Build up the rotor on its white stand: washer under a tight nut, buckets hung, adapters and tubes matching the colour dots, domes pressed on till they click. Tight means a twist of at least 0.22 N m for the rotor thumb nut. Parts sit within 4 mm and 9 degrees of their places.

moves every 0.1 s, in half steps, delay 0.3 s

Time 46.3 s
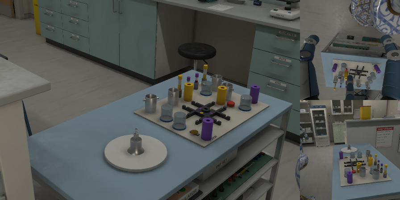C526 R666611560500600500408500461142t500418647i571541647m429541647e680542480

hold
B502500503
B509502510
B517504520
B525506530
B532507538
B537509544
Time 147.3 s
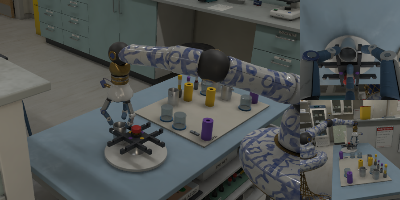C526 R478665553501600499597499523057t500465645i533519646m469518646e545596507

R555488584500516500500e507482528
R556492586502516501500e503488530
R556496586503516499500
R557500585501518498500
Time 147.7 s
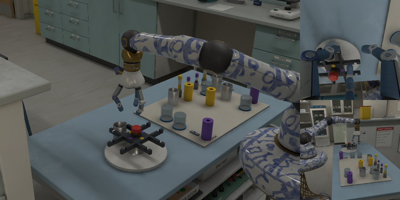C526 R489661570500600499599500512060t500462647i533519646m467519647e547592512

R555502584500518500500
R555504586502516501500
R556504586503516499500e501506549
R557506585501516498500e502512552
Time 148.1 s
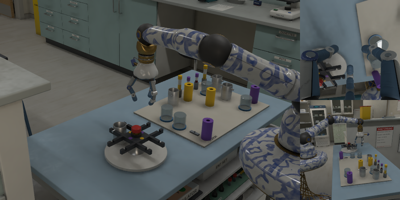C526 R502661588500600499600500499061t500462647i533519646m467519646e548590521

R555508584500516500500e507510556
R555510584502516501500e509510560
R555510584502516501500e511512561
R555510581500516500500e514516564
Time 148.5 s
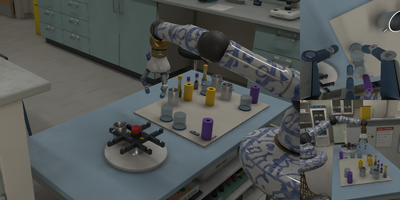C526 R515662607500600499599500486061t500462647i533519646m467519646e549591533

R547510573500514500500e515518558
R539510558502512501500
R528506540502508501500
R518502524502506501500
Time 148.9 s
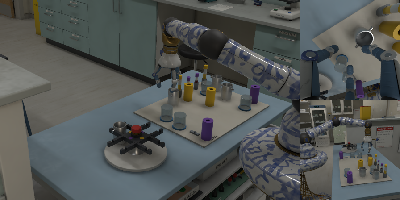C526 R526664624500600499597500475061t500462647i533519646m467519646e552595547

R507500512
R503500504
hold
hold
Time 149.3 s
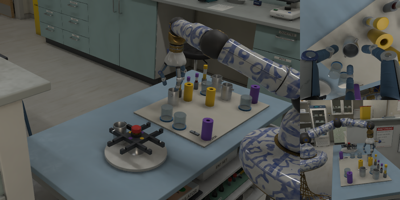C526 R531665631499600500595501470061t500462647i533519646m467519646e553596552

R500508500
R501516498
R501522498
R500524500
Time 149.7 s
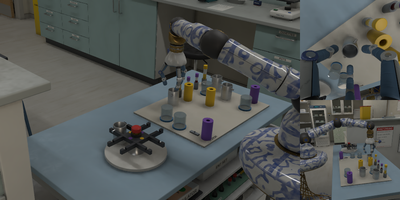C526 R531666631499600500595501470061t500462647i533519646m467519646e553596552

R500520500
R500514500
hold
hold
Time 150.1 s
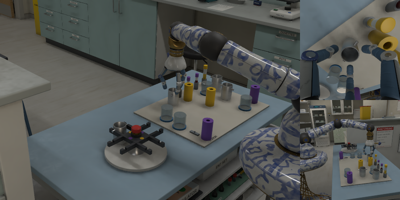C526 R531671631499600500595501470061t500462647i533519646m467519646e553598552

Rt500503500i499499500m502499500
Rt500509500i494496500m507496500
Rt500512500i491494500m510494500
R500500500t500505500i491494500m509494500
Ri497498500m504498500
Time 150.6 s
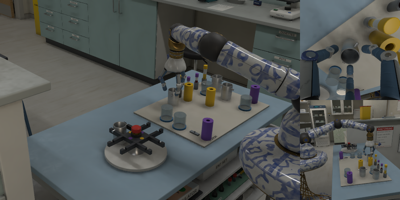C526 R531672630499600500595501470059t500464647i532519646m467519646e552598552

Rt500508497i492496497m509495496
Rt500524490i476487487m525486486
Rt500535482i462479474m539478473
Rt500536479i459476469m541476469
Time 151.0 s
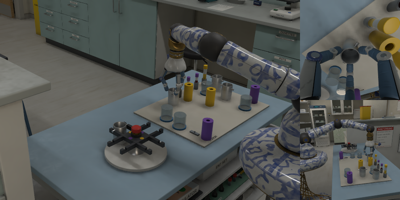C526 R531672630499600500595501470044t500470647i526515647m474515647e552598552

hold
hold
R499484497t500534480
R495468491500498500500
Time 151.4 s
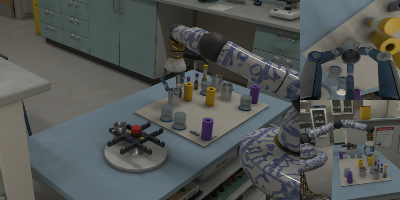C526 R531672630499600500595501470041t500474646i525516646m475515646e552598552

R486452469500490500500
R475440446500484500500
R464442426500480500500e491464436
R459450414499476497500e490470427
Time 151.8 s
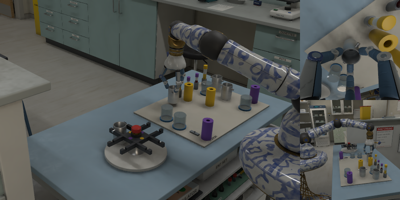C526 R529666628499600500596501474041t500474646i525516646m475515646e552594549

R455456408499474497500e495468427
R454460405498474499500e501468428
R455466403498472499500e505472429
R455470403498472499500e506478432
